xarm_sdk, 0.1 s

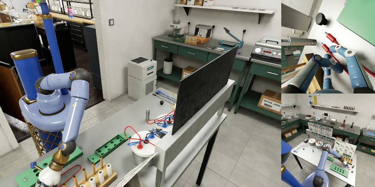R 512 -305 15, 3 -73 -69, -1 69 -73, 23, tips 0 28 102, 14 5 146, -14 5 146. Base. Camera 1100 -321 794, -56 65 -51, 75 66 2
arm.set_servo_cartesian([511.8, -305.4, 15.5, -133.5, 0.6, -178.3])
arm.set_gripper_position(138)
arm.move_thumb(0.0, 28.2, 102.3)
arm.move_index(14.4, 4.7, 145.7)
arm.move_middle(-14.3, 5.2, 145.7)
base.move(0.0, 0.0, 0.0)

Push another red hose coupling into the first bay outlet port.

arm.set_servo_cartesian([512.0, -306.5, 11.1, -133.5, 0.6, -178.3])
arm.set_gripper_position(196)
arm.move_thumb(0.0, 28.3, 102.2)
arm.move_index(10.4, 15.8, 148.2)
arm.move_middle(-10.3, 14.8, 148.2)
base.move(0.0, -0.2, 0.0)
